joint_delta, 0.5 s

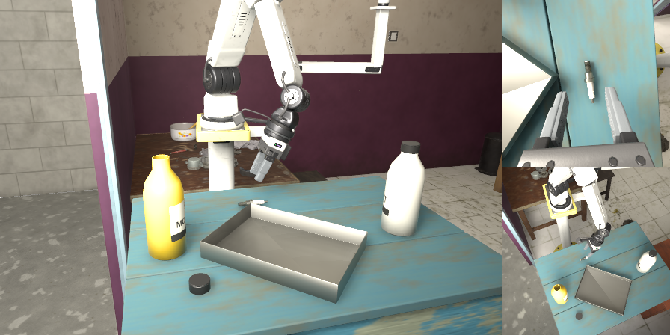R joints -24 25 123 -36 46 -43, 452 64 87, 5 -45 -89, -100 -10 0, 40. Camera 1285 -56 405, -93 12 -34, 12 99 1

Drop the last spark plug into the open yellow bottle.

R490544499462483546500
